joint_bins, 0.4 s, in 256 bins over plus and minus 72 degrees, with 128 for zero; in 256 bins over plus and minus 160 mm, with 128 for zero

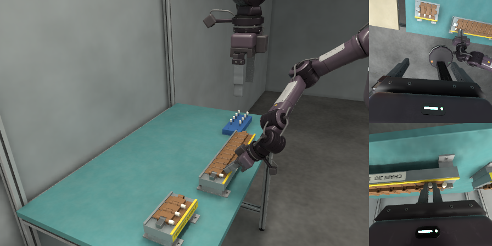R joints 56 12 -99 82 -26 -70 126, 530 41 81, 71 -5 -70, 6 100 0, 10. L joints -20 141 38 108 -79 46 139, 438 267 481, 0 0 -100, 0 -100 0, 110. Torso joints 888. Base. Camera 293 945 684, 38 -83 -41, -92 -40 -3

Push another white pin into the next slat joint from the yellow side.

129 127 129 125 128 130 127 1 128 128 128 128 128 128 128 255 128 128 128 128
